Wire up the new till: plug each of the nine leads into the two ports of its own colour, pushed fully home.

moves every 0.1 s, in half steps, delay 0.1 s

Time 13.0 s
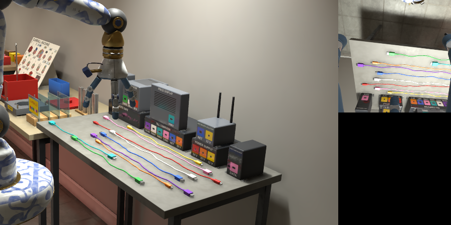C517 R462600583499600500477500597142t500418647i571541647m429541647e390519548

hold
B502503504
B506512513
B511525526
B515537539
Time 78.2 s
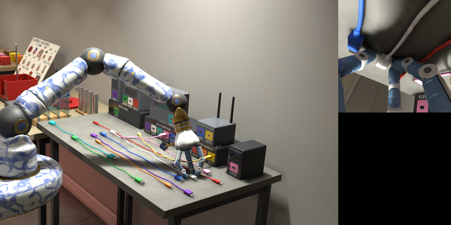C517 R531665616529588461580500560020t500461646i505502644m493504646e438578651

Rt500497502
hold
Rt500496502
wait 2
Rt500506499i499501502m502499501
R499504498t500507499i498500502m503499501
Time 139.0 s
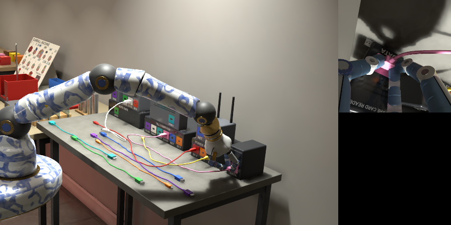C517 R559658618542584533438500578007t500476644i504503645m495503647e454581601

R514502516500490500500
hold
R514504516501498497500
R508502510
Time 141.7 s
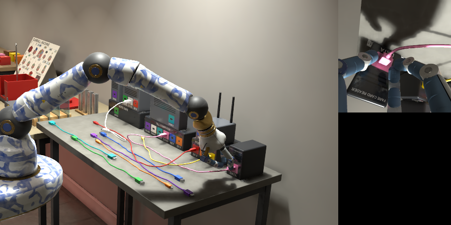C517 R553654615546584529447500585018t500464647i507503645m494503645e446570602

R463492485499534503500
R463496485499534503500
R463498485499536503500
R463498485501536502500
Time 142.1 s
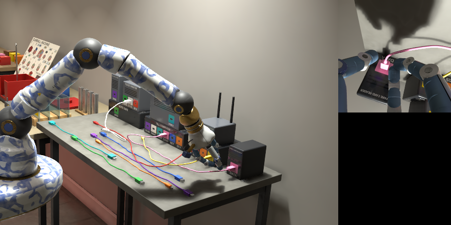C517 R545652611550585515471500596018t500464647i507503645m494503645e439561608

R464498487501536502500
R464500487499536503500
R464500489499534503500
R462500488501534502500
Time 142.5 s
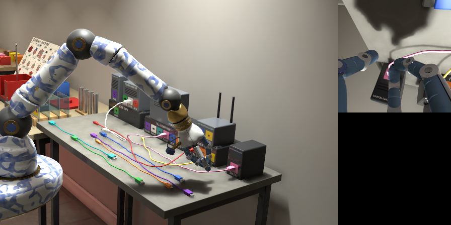C517 R537652607552586501498500600018t500464647i507503645m494503645e432557616

R462500488501536502500e477494555
R463502490499536504500
R464502489499536504500
R464504487501536502500
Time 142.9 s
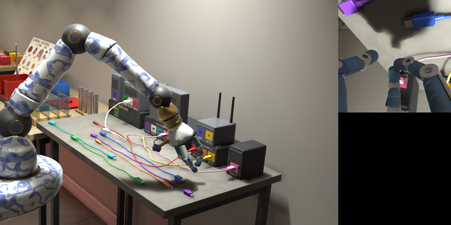C517 R528652604549586488524500597018t500464647i507503645m494503645e428556627

R464504487501536502500
R464504487499536504500
R464504487499536504500
R464506489501536502500
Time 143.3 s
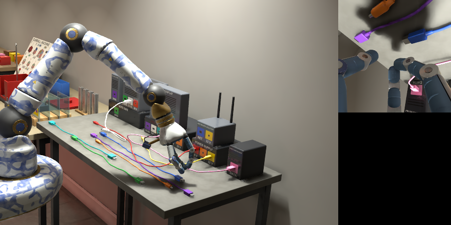C517 R520652601543587476549500587018t500464647i507503645m494503645e424557637

R466508489501536502500
R468512488501534502500
R471516489499530503500
R475518490499526503500
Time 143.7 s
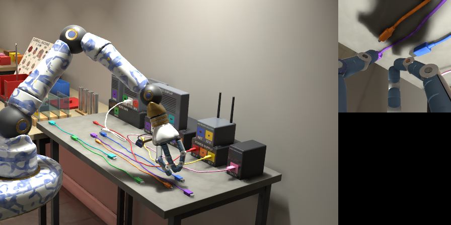C517 R513654598535587466570499571018t500464647i507503645m494503645e423560645

R485526493501518502500
R492530496501508502500
R497520499
R500506500500500500500
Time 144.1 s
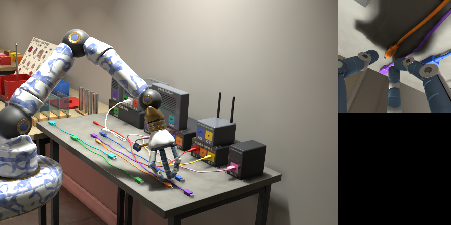C517 R510659597530588463577500563018t500464647i507503645m494503645e425563647

R500500500
hold
R500500500500502500500
R504502499500504500500
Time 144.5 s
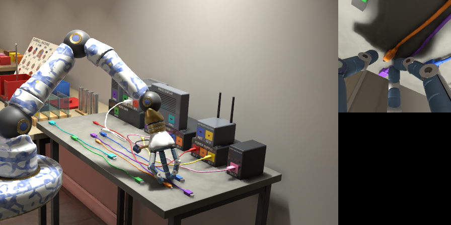C517 R510660597530588462578500563018t500464647i507503645m494503645e425564648

R508504497500508500500e511516513
R509504495500510500500
R509504495500510500500
R505506496
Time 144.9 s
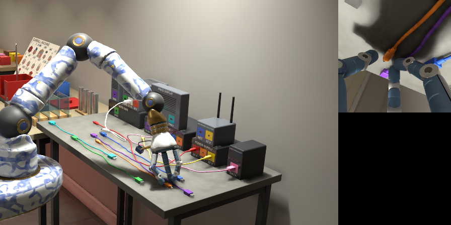C517 R511661596528588461582500558018t500464647i507503645m494503645e428567650

R504510499
R503510501
R500510500
R500508500
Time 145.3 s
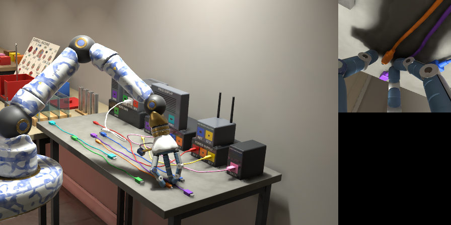C517 R512663596528588460582500557018t500464647i507503645m494503645e429568650

R500506500
R500506500
R500506500
R500500500
Rt500501500
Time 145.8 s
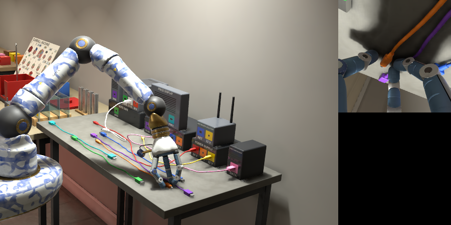C517 R512664596527588460582500557017t500464647i506503645m494502645e430568650

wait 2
Rt500501499
hold
Rt500503500i500501501m501501501
Rt500503501i498500502m503500502
R500504500t500503501m503499501
Rt500504500i497499501m505498500
R499506498t500505500i496498501m508497499
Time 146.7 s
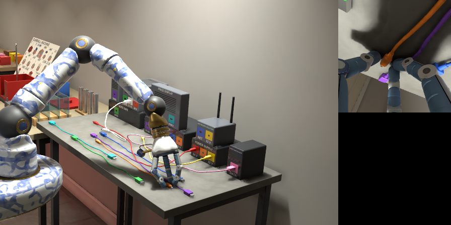C517 R512664596528588460582500557014t500468647i505502646m492503648e430568650

Rt500505500i496498500
Rt500505500
R501506497500502500500t500506500i501501500m505500497
Rt500506500m505500496
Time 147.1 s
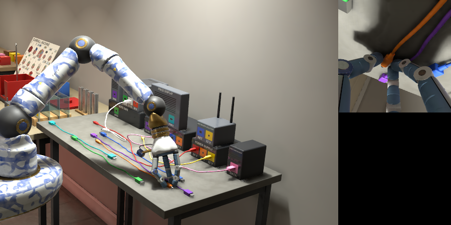C517 R512664596528588460582500557010t500472647i503501647m492502651e429568650

R502508499500500500500t500506500
Rt500508497i490494494m518492490
Rt500523488i472484476m536481471
R503506501t500536476i460477453m547475447
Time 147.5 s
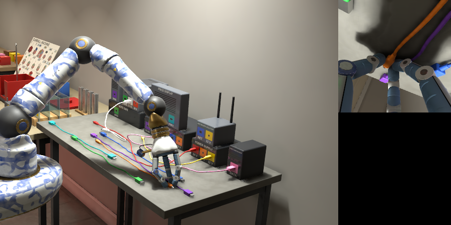C517 R511664596527587460583500556007t500477647i503501646m493502649e430569650

R501498502t500538473i458477445m548475439
R500490500i458478446
R499480498t500534477i460478451m547477444
R500476500t500529483i464480461m544478454
